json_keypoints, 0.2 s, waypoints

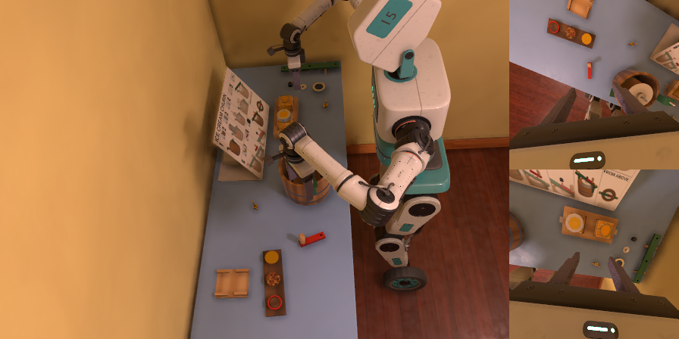R 427 -310 229, -1 -9 -100, 7 -99 9, 70. L 400 300 336, 0 0 -100, 54 -84 0, 90. Base. Camera 291 1143 1590, 17 -58 -79, -98 -6 -16
{"right": {"points": [427.6, -299.2, 348.1, 423.8, -265.1, 224.7, 429.8, -354.1, 232.4]}, "left": {"points": [399.7, 300.8, 456.3, 429.2, 254.0, 336.5, 370.2, 346.8, 336.1]}, "base": [0.0, 0.0, 0.000]}

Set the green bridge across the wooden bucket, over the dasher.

{"right": {"points": [427.4, -362.0, 326.4, 422.4, -330.1, 202.5, 427.3, -419.0, 211.7]}, "left": {"points": [399.6, 300.7, 456.4, 429.1, 254.0, 336.5, 370.1, 346.8, 336.3]}}
